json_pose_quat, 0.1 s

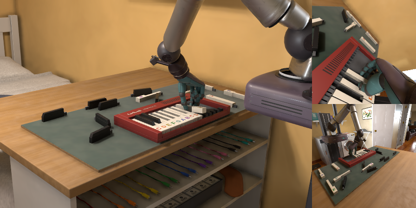R 441 13 52, -12 3 -99, -5 -100 -3, 20, tips 15 29 124, 24 64 126, 6 64 125, -10 40 66, -21 39 60. Base. Camera -356 1037 496, 65 -69 -32, -72 -69 3
{"arm": {"position": [0.441, 0.013, 0.052], "rotation": [0.014, -0.998, 0.022, 0.061], "gripper": 0.020, "thumb": [0.015, 0.029, 0.124], "index": [0.024, 0.064, 0.126], "middle": [0.006, 0.064, 0.125], "ring": [-0.010, 0.040, 0.066], "little": [-0.021, 0.039, 0.060]}, "base": [0.000, 0.000, 0.000]}

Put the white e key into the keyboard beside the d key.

{"arm": {"position": [0.442, 0.015, 0.052], "rotation": [0.018, -0.996, 0.015, 0.089], "gripper": 0.027, "thumb": [0.014, 0.023, 0.125], "index": [0.024, 0.065, 0.126], "middle": [0.006, 0.065, 0.125], "little": [-0.022, 0.039, 0.059]}}
